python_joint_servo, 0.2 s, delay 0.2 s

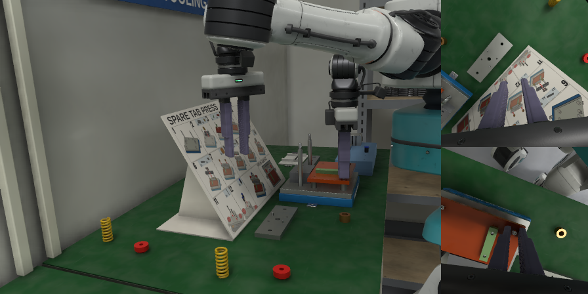R joints 92 -2 -98 111 -92 81 -103, 261 72 81, 0 1 -100, -60 80 1, 15. L joints 128 75 -120 122 101 -90 30, 361 340 178, 0 0 -100, 25 97 0, 26. Torso joints 334. Base. Camera -244 907 370, 74 -64 -22, -66 -75 -6
right.servo_j([1.601, -0.037, -1.718, 1.938, -1.597, 1.416, -1.804])
right.gripper.move(0.015)
left.servo_j([2.230, 1.310, -2.102, 2.127, 1.765, -1.579, 0.517])
left.gripper.move(0.026)
torso.move(0.334)
base.move(0.000, 0.000, 0.000)

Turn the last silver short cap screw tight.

right.servo_j([1.609, -0.042, -1.720, 1.935, -1.591, 1.414, -2.691])
